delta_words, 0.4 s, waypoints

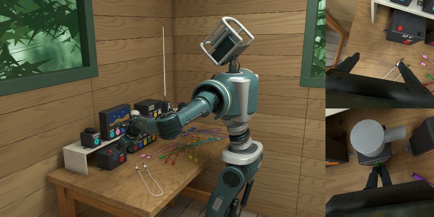R 37 698 1968, -40 88 26, 54 0 84, 13. L -217 593 1367, -42 86 28, 55 -1 84, 110. Base. Camera 1559, -1 26 97, 100 3 0

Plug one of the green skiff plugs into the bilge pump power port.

R left 10 up 3 away 8 tipaway 1 tipleft 2 close 13 L left 2 down 1 away 1 tipaway 0 B500500500
